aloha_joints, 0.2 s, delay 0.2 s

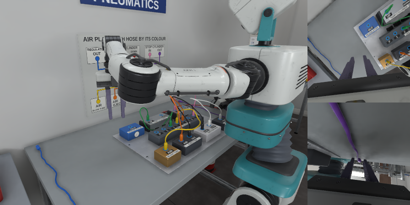R joints 51 57 -78 102 -65 109 -122, 186 -259 11, -86 16 -49, -18 -98 0, 36. L joints 105 75 -92 101 -84 102 -1, 419 421 171, 0 0 -100, -46 -89 0, 36. Torso joints 373. Base. Camera -167 799 462, 67 -66 -33, -70 -71 1
[1.832, 1.302, -1.603, 1.761, -1.463, 1.777, -0.014, 0.28, 0.886, 1.003, -1.357, 1.777, -1.130, 1.907, -2.135, 0.28, 0.373, 0.000, 0.000, 0.000]

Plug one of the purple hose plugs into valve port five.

[1.832, 1.302, -1.603, 1.761, -1.464, 1.777, -0.014, 0.28, 0.885, 1.004, -1.356, 1.777, -1.130, 1.907, -2.135, 0.00, 0.373, 0.000, 0.000, 0.000]
